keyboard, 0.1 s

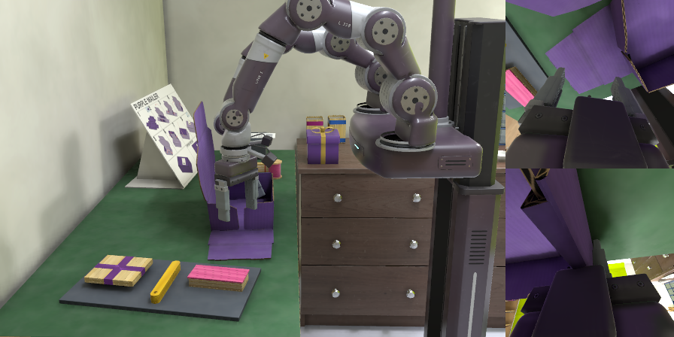R 6 535 1540, 40 92 0, 0 0 100, 14. L -45 469 1228, 1 100 1, 66 -1 75, 83. Base. Camera 561, -1 29 96, 100 2 0

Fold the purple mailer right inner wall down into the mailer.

R> x4 L> f6 s8 i1 q7 z6
